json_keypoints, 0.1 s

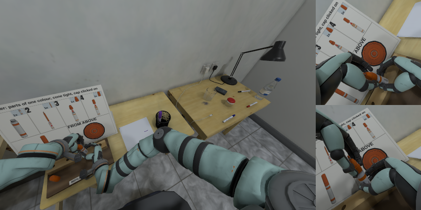R 466 220 68, 45 86 -24, 89 -46 0, 14, tips 13 26 104, 19 52 105, 3 53 105. L 467 220 110, 1 5 -100, -100 9 0, 25, tips 13 -21 105, 18 -58 105, 4 -58 106. Base. Camera 197 -25 615, 62 -26 -74, -31 -95 8
{"right": {"points": [412.9, 116.6, 96.0, 451.4, 227.9, 67.5, 481.3, 212.5, 67.6], "thumb": [13.4, 25.9, 104.4], "index": [18.5, 51.7, 105.0], "middle": [3.0, 52.6, 105.2]}, "left": {"points": [465.9, 214.5, 230.2, 444.4, 222.3, 110.3, 488.9, 218.4, 110.4], "thumb": [13.0, -20.7, 104.9], "index": [18.0, -58.4, 105.4], "middle": [3.8, -57.8, 105.5]}, "base": [0.0, 0.0, 0.000]}

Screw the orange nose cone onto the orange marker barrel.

{"right": {"points": [412.9, 116.7, 95.9, 457.4, 224.9, 67.4, 475.2, 215.7, 67.5], "thumb": [15.0, 44.0, 98.4], "index": [17.0, 41.6, 100.9], "middle": [3.5, 44.7, 102.3]}, "left": {"points": [465.7, 213.2, 231.0, 452.0, 215.3, 110.6, 483.9, 224.5, 111.7], "thumb": [13.0, -27.7, 104.9], "index": [18.0, -53.4, 105.4], "middle": [3.8, -51.8, 105.5]}}
